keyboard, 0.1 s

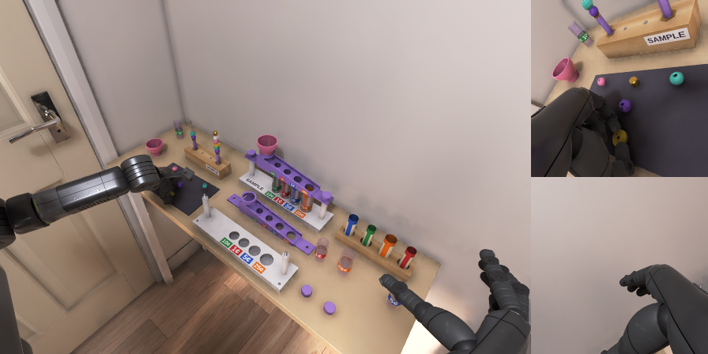R 211 322 183, -4 29 96, 96 -24 11, 96, tips 15 -12 123, 21 106 124, 4 106 125, -13 107 122, -28 104 102. L -273 659 619, 0 100 3, 10 3 -99, 6, tips 18 -31 106, 18 -61 108, 6 -43 67, -10 -40 59, -21 -40 54. Base. Camera 659, 1 68 73, 100 -2 0

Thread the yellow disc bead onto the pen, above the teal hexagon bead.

L> x6
